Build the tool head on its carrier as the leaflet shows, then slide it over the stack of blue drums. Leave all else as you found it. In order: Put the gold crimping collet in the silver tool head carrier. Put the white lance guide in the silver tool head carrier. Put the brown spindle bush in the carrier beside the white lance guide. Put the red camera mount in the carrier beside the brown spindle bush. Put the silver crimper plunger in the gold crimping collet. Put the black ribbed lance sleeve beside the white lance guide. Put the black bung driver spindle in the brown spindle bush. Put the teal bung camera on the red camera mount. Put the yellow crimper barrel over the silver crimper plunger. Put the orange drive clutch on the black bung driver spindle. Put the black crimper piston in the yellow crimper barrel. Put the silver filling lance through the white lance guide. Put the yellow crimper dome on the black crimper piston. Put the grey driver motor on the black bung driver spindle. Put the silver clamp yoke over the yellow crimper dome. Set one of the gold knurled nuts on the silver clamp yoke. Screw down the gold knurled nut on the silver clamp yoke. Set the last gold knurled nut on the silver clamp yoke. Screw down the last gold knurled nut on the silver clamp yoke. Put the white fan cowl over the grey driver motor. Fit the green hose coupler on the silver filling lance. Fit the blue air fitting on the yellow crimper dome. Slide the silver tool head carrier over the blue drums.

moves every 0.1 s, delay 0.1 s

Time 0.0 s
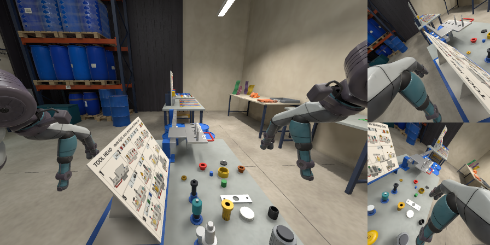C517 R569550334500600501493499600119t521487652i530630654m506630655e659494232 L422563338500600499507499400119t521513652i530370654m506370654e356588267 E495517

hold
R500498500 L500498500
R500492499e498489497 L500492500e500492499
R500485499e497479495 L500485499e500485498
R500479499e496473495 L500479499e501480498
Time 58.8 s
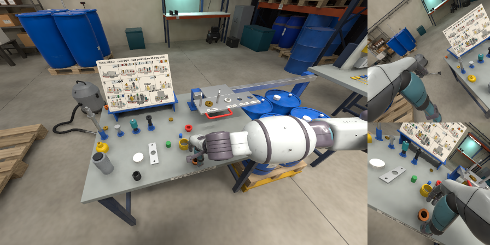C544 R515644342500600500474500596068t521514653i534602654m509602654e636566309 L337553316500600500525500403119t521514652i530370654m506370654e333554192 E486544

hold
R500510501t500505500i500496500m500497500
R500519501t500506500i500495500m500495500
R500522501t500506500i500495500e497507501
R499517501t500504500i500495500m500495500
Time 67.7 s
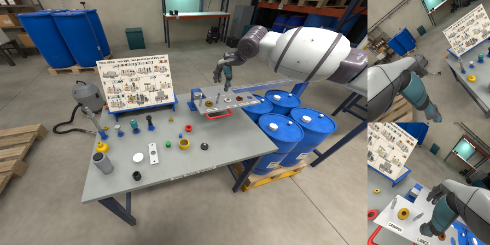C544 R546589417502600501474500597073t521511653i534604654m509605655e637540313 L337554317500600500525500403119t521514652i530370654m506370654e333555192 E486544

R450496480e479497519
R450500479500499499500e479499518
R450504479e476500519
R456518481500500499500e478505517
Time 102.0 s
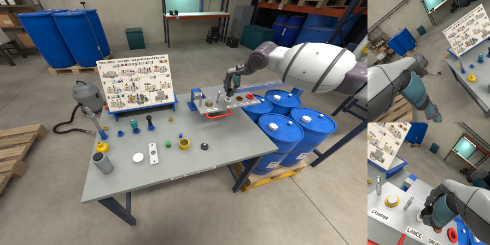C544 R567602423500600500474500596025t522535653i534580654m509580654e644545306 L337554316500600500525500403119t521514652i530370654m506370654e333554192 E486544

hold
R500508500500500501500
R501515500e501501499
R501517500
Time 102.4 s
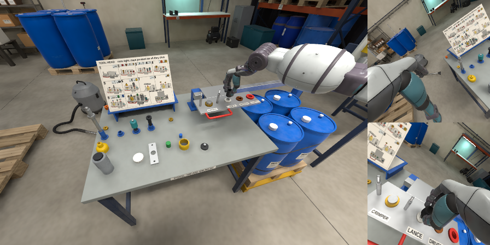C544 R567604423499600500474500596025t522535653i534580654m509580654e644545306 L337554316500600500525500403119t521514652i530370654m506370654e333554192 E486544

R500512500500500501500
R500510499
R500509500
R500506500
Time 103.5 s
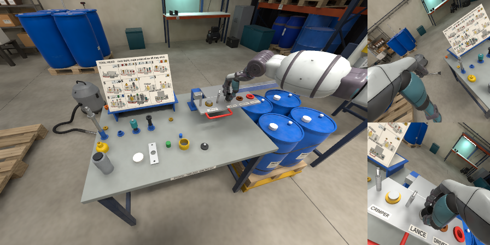C544 R567610423498600500474499597025t522535653i534580654m509580654e644546305 L337553316500600500525500403119t521514652i530370654m506370654e333554192 E486544

Rt500499500i500501500m500501500
Rt500499500i500501500m500501500
R500499500t500497500i500503500m500503500
R500494500t500492500i500507500m500508500
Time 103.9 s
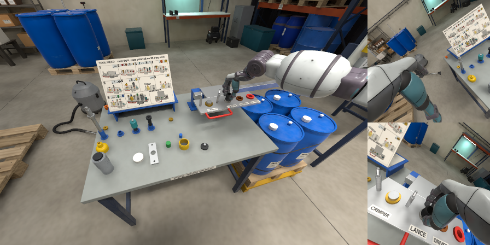C544 R567610423498600500474499597029t521533653i534582654m509582654e644546305 L337553316500600500525500403119t521514652i530370654m506370654e333554192 E486544

R500488500t500490500i500510500m500510500
R500481500t500490500i500512500m500511500
R498476499t500492500i500509501m500508501
R487472496
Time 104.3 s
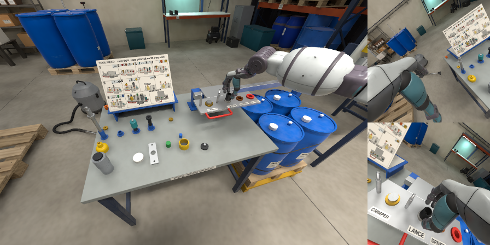C544 R567604423498600500474499597052t521522653i534594654m509594654e644544305 L337553316500600500525500403119t521514652i530370654m506370654e333554192 E486544

R474472493i500502500m500502500e494490507
R460479489m500501500e489491512
R451487485499500499500e484495517
R446496484e481499519
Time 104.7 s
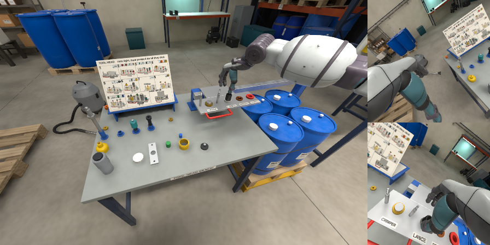C544 R557594420498600500474499597058t521519653i534597655m509597654e642542308 L337554316500600500525500403119t521514652i530370654m506370654e333554192 E486544

R445500485e479500520
R445502487e477500521
R446507487e473503523
R445509489e469504524
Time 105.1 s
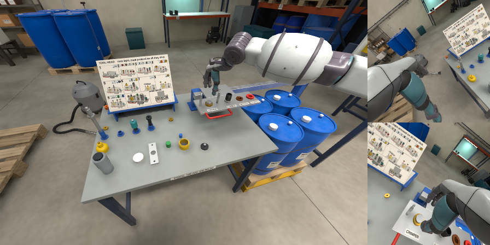C544 R531593413499600500474500597059t521518653i534597654m509598655e630542319 L337553316500600499525499403119t521514652i530370654m506370654e333554192 E486544

R445512491e468505523
R446514492e464506524
R447516493e463507523
R446517494e461508522
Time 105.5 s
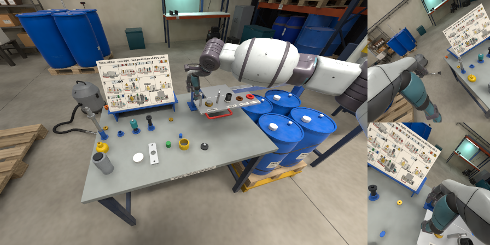C544 R510598409499600499474500597059t521518653i534597654m509598655e619544327 L337554316500600500525500403119t521514652i530370654m506370654e333554192 E486544

R447518495501500499500e458509521
R447518495e457510519
R447519495e457511517
R448520496e456512515
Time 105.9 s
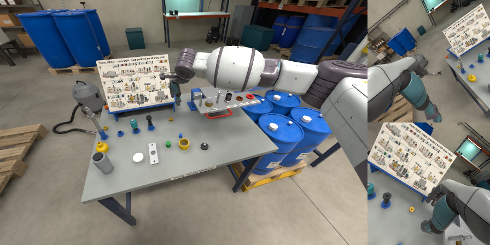C544 R487606407500600500474500597059t521518653i534597654m509598655e601547336 L337554316500600500525500403119t521514652i530370654m506370654e333554192 E486544

R448522496500499500500e455512513
R448521497e454512511
R449521497e453512509
R454519497e456511507
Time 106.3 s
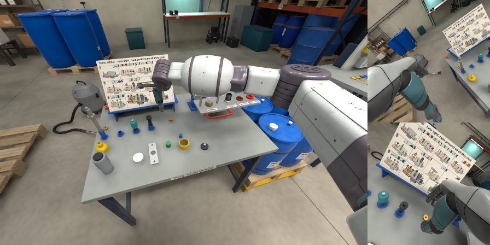C544 R465615406500600499473501596059t521518653i534597654m509598655e581552342 L337554316500600499525500403119t521514652i530370654m506370654e333554192 E486544

R462517497e464510504
R476513498
R489508499
R497505500
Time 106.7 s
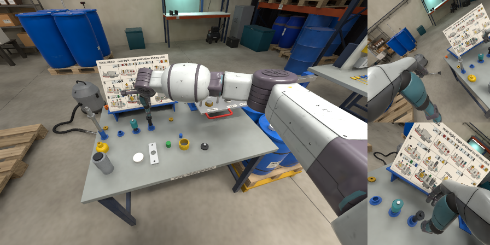C544 R448622405500600499473501596059t521518653i534597654m509598655e566556344 L337554316500600500525500403119t521514652i530370654m506370654e333554192 E486544

hold
hold
hold
hold
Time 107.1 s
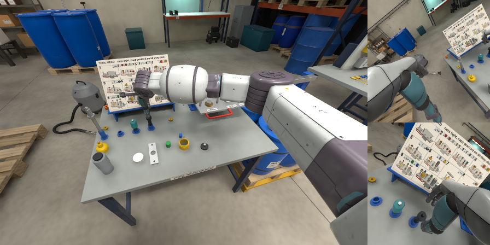C544 R447623405500600500473500596059t521518653i534597654m509598655e565557344 L337553316500600500525500403119t521514652i530370654m506370654e333554192 E486544

hold
hold
R501507500t500504500i500497500m500496500
R501515499t500505500i500495500m500495500
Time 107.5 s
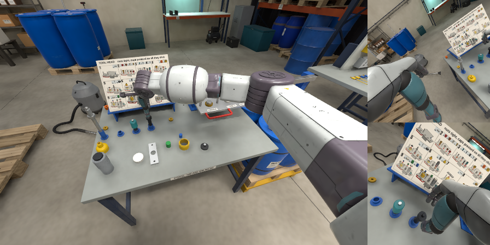C544 R447624405500600500473500596057t521519653i534597654m509597655e565558344 L337553316500600500525500403119t521514652i530370654m506370654e333554192 E486544

R500522499t500505500m500495500
R499523500t500504500i500495500m500495500e496509499
R500520500t500504500i500495500m500495500
R500513500t500504500i500495500m500495500
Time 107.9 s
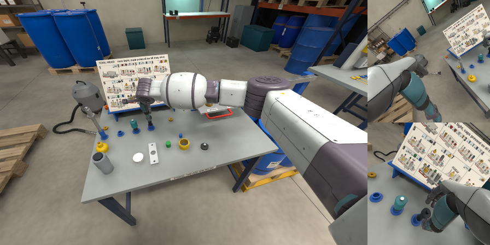C544 R447632404500600500473500596046t521524653i534591654m509591655e564561343 L337553316500600500525500403119t521514652i530370654m506370654e333554192 E486544

R501507500t500504500i500495500m500495500
Rt500504500i500495500m500495500
Rt500504500i500495500m500495500
Rt500505500i500495500m500495500
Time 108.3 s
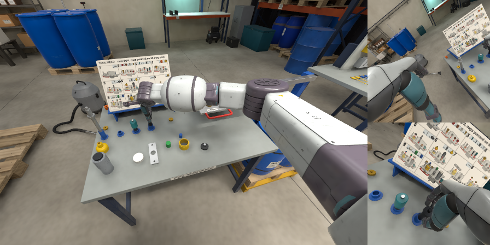C544 R447635404500600500473500596035t522529653i534585655m509584655e564563343 L337553316500600500525500403119t521514652i530370654m506370654e333554192 E486544

Rt500505500i500495500m500495500
Rt500505500i500495500m500495500
Rt500501500i499500500m500499500
Rt500510498i499496499m500496498
Rt501520494i498492497m500492496
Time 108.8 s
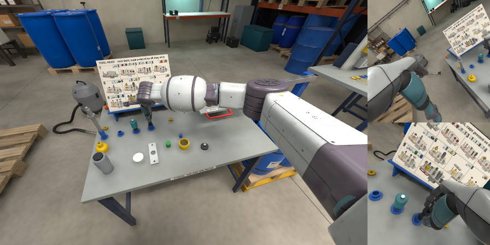C544 R447635404500600500473500596028t522532654i534581655m509580655e564563343 L337553316500600500525500403119t521514652i530370654m506370654e333554192 E486544

Rt502524492i499489496m499489495
Rt502522493
R500498500t502523494i498488497m499488496
R500489500
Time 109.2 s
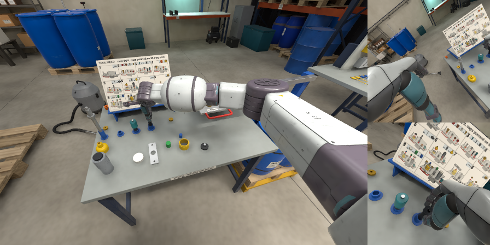C544 R448635404500600500473500596024t522535653i534580654m508579654e564563343 L337554316500600500525500403119t521514652i530370654m506370654e333554192 E486544

R500480500
R500473500
R499474499e502487502
R499483499e500489502
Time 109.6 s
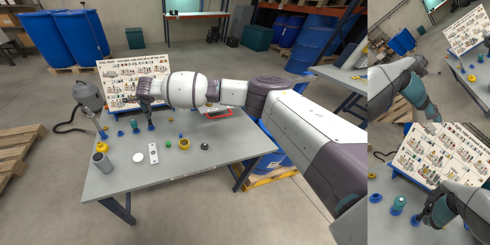C544 R448627404500600500473500596024t522535653i534580655m508579655e565559343 L337553316500600500525500403119t521514652i530370654m506370654e333554192 E486544

hold
R500500500
hold
R501496500
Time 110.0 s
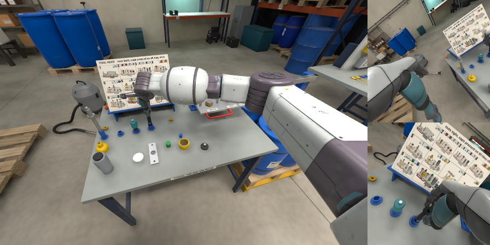C544 R447625404500600500473500596024t522535653i534580655m508579655e565558344 L337554316500600500525500403119t521514652i530370654m506370654e333554192 E486544

R502488499
R505477499
R514466498
R524460497e524477500
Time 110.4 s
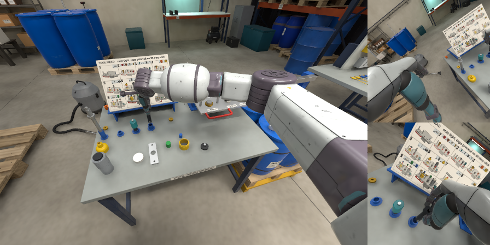C544 R449618404500600500473500596024t522535653i534580655m508579655e569554344 L337554316500600500524500403119t521514652i530370654m506370654e333554192 E486544

R534460496e534477497
R542464495e540481494
R546470494e544485491
R548473494e544486489
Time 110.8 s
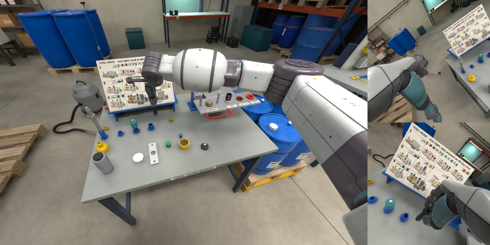C544 R464603402499600501473499596024t522535653i534580655m508579655e585546341 L337554316500600500524500403119t521514652i530370654m506370654e333554192 E486544

R549476494e544488487
R550478493e545489484
R551480493e544490482
R552481495e543491480
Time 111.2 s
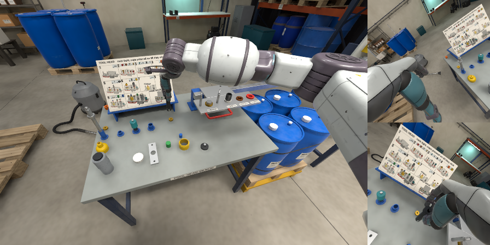C544 R482594400500600500473499596024t522535653i534580655m508579655e600543337 L337554316500600500524500403119t521514652i530370654m506370654e333554192 E486544

R553484496t501522493i499487496e542493478
R552483498e541493476
R552483501e539493475
R553485503e536494475
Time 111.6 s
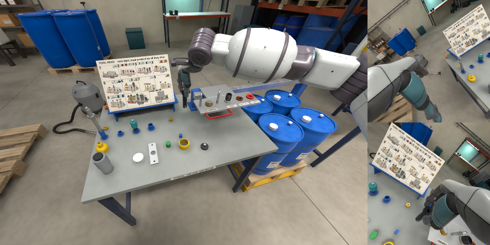C544 R507586398500600500473499596024t522535653i535580655m508579655e623539324 L337554317500600500524500403119t521514652i530370654m506370654e333554192 E486544

R552486506e533495475
R552487508e530495475
R552487512e527496476
R551490514e523498478
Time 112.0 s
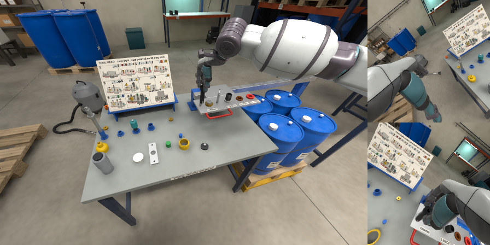C544 R527581400500600500473500596024t522535653i535580655m508579655e634537316 L337553316500600500524500403119t521514652i530370654m506370654e333554192 E486544

R550491517e520499480
R550492521e517498482
R549496523e513500486
R547495526e510499489
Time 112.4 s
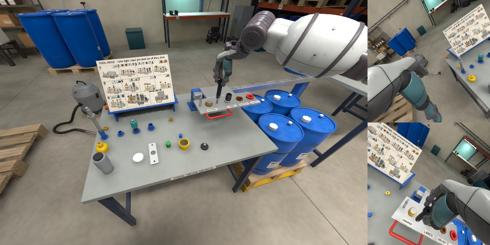C544 R552578409500600499473500596024t522535653i535580655m508579655e644537305 L337554317500600500524500403119t521514652i530370654m506370654e333554192 E486544

R546498526e508501491
R546498527501501500500e506501493
R546504527e504502495
R544509526e501504499
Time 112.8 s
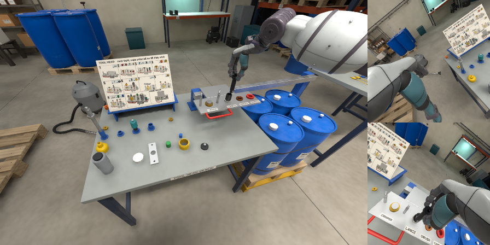C544 R569577418500600499473501596024t522535653i535580655m508579655e646537303 L337553316500600500525500403119t521514652i530370654m506370654e333554192 E486544

R537517522e501505499
R528524516
R516521509
R505513503
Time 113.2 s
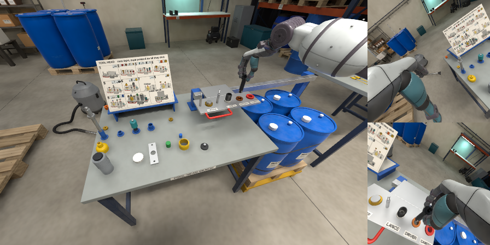C544 R586584428500600499474501596024t521535653i535580655m508579655e647539302 L337554316500600500524500403119t521514652i530370654m506370654e333554192 E486544

R500506500
hold
hold
hold
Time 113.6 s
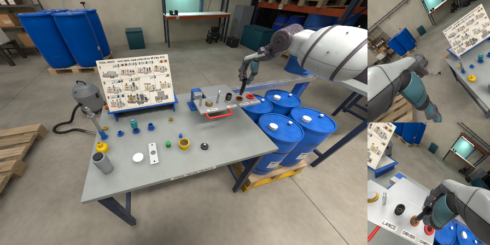C544 R587588429500600500474500597024t521535653i535580655m508579655e647541302 L337553316500600500525500403119t521514652i530370654m506370654e333554192 E486544

hold
R499506499501500500500
R499512498502500499500
R500514498
R500511498
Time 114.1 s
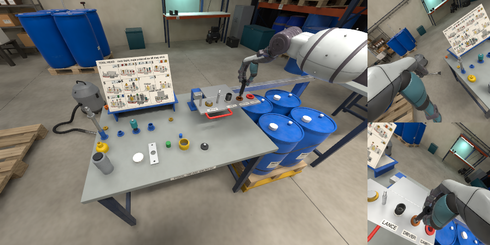C544 R587591429501600501474499597024t521535653i535580655m508579655e647541302 L337554316500600500525500403119t521514652i530370654m506370654e333554192 E486544

R500509499
R500507500
R500504500
hold
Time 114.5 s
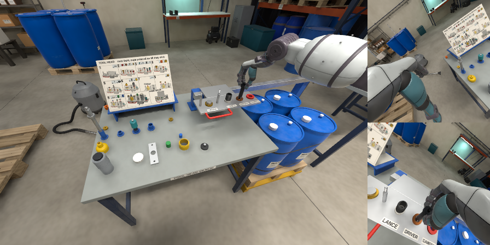C544 R587596428501600501474499597024t521535653i535580655m508579655e648543301 L337553316500600500525500403119t521514652i530370654m506370654e333554192 E486544

hold
hold
R500510500
R500523500
R500532500e499506501
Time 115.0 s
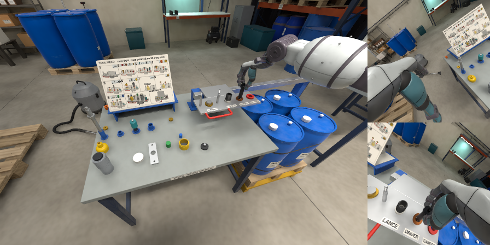C544 R587598428501600502474499597024t521535653i535580655m508579655e648543301 L337553316500600500525500403119t521514652i530370654m506370654e333554192 E486544

R501533500i497487496m500488495e499505501
R500526499
R500517499
R500507500
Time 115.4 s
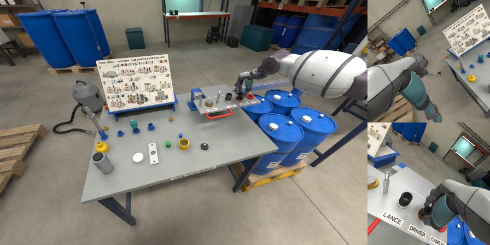C544 R587611428501600501474499597024t521535653i534580655m508579655e647546301 L337554316500600500525500403119t521514652i530370654m506370654e333554192 E486544

hold
hold
hold
hold
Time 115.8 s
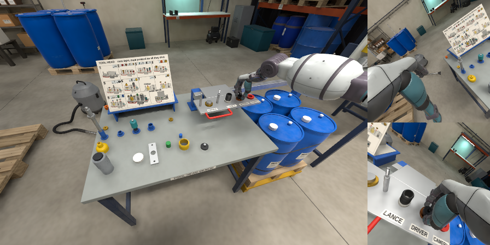C544 R587614428501600501474499596024t521535653i534580655m508578655e647547302 L337554316500600500525500403119t521514652i530370654m506370654e333554192 E486544

hold
R499498499
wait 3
R500501500t501511497i498493498m500494497
R500502500t499500500i500499500m500499500
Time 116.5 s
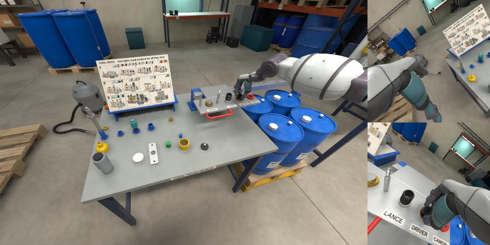C544 R587613428501600502474499596024t521535653i534580655m508578655e647547301 L337554316500600500525500403119t521514652i530370654m506370654e333554192 E486544

Rt500499500i500501500m500501500
hold
R500500499i500501500m500502500
R500499499t501500500i500501500
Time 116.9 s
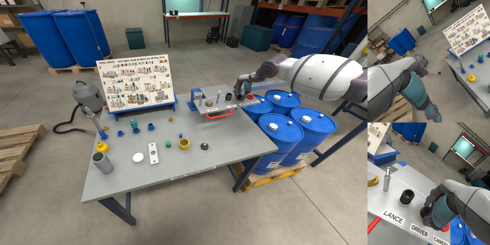C544 R587614428501600502474499596028t521532653i534581655m508580655e647547302 L337554316500600500525500403119t521514652i530370654m506370654e333554192 E486544

R500494499t500496500i500505500m500505500
R500488500t500492500i499509500m500511500
R500481500t500490500i499511500m501513500
R498476499t500490500i500510500m501511500
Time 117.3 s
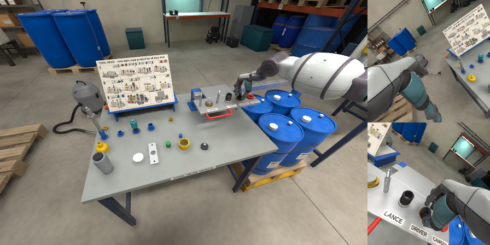C544 R587610428501600502474499596041t521527653i534589655m508588655e647546301 L337554316500600500525500403119t521514652i530370654m506370654e333554192 E486544

R491470497t500490500i500509500m500509500
R481467495t500494500
R466472491e495489507
R454482488
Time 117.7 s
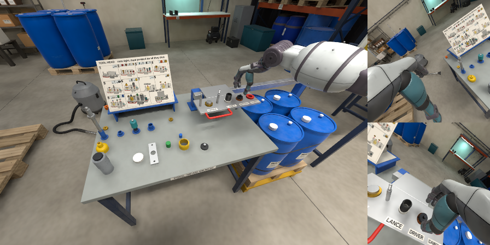C544 R583599427501600502474498597061t521517653i534599655m509599655e647544302 L337554316500600500525500403119t521514652i530370654m506370654e333554192 E486544

R448491486
R446499485
R447504485e484501517
R447506486499499500500e482501518
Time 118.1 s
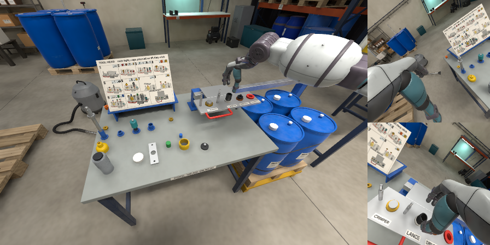C544 R559594420501600502474498597063t521517653i534599655m509600655e641542309 L337553316500600500525500403119t521514652i530370654m506370654e333554192 E486544

R447508486e480503519
R448511485e480503519
R448511485e479504519
R448511486e476505520
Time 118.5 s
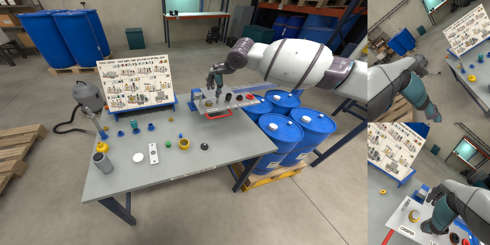C544 R539598415501600501473499596063t521517653i534599655m509600655e635543315 L337554316500600500525500403119t521514652i530370654m506370654e333554192 E486544

R447512486e471506522
R447513486e471506521
R448513487
R448512488
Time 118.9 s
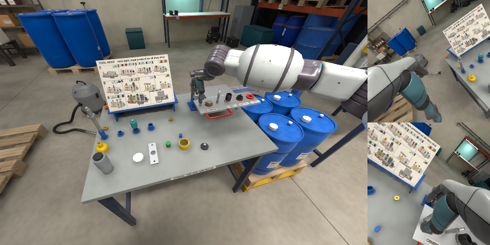C544 R516603409501600501473499596063t521517653i534599655m509600655e623546324 L337553316500600500525500403119t521514652i530370654m506370654e333554192 E486544

R447512488499500500500e463508521
R447512489e462506520
R447512490e459507519
R447512490e459508517
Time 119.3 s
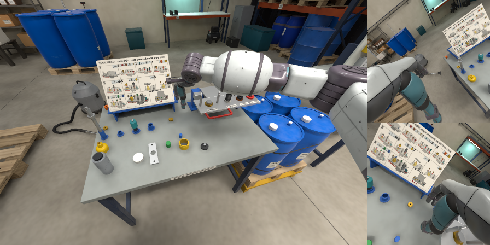C544 R494608404501600500474500596063t521517653i534599655m509600655e607549333 L337553316500600500525500403119t521514652i530370654m506370654e333554192 E486544

R447512491e456507516
R447513493e455509514
R447513493e454509512
R447513494e452509510
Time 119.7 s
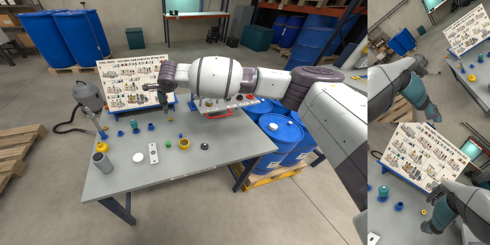C544 R468614400501600500473500596063t521517653i534599655m509600655e583554341 L337553316500600500525500403119t521514652i530370654m506370654e333554192 E486544

R446512496e451508508
R446513498e449508506
R446513498e449509504
R447513498e450509501
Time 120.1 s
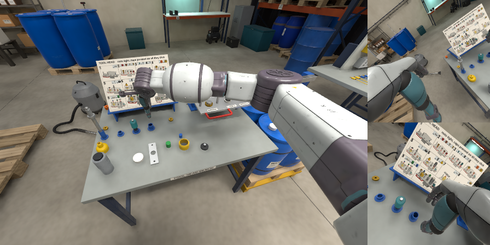C544 R448619399501600500474501596063t521517653i534599655m509600655e567556344 L337554316500600499525499403119t521514652i530370654m506370654e333554192 E486544

R454513498500500501500e455508499
R462511499e464507497
R477510499e477506498
R489507500
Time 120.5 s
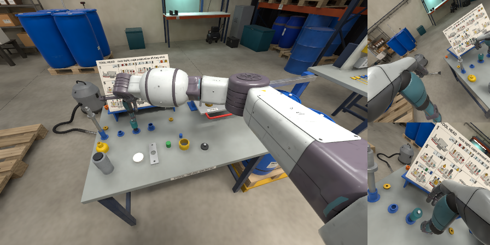C544 R428625398501600499473501596063t521517653i534599655m509600655e547559344 L337554316500600500525500403119t521514652i530370654m506370654e333554192 E486544

R498503501
hold
hold
hold
